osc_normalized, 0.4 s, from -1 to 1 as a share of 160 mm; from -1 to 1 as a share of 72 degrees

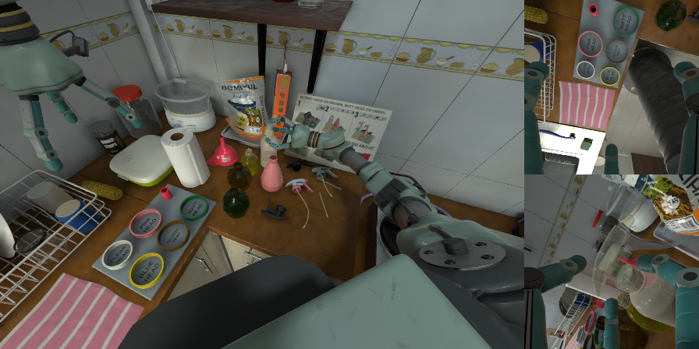R 673 -321 197, 75 66 -8, -4 -7 -100, 65, tips 0 -41 147, 35 20 147, -35 20 146. L 506 147 442, 0 0 -100, 0 -100 0, 142, tips 0 82 147, 71 -41 147, -71 -41 147. Base. Head -23 49. Camera 99 -32 671, 60 -26 -75, -39 -92 0

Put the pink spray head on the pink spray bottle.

[-0.241, -0.189, -0.001, -0.002, 0.072, 0.000, 0.05, 0.000, 0.000, 0.000, 0.000, 0.000, 0.000, 0.000, 0.000, 0.000, 0.000, 0.000, 0.000, 0.000, 0.000, 0.000, -1.00, 0.000, 0.000, 0.000, 0.000, 0.000, 0.000, 0.000, 0.000, 0.000, 0.000, 0.000, 0.000, 0.000, 0.000]
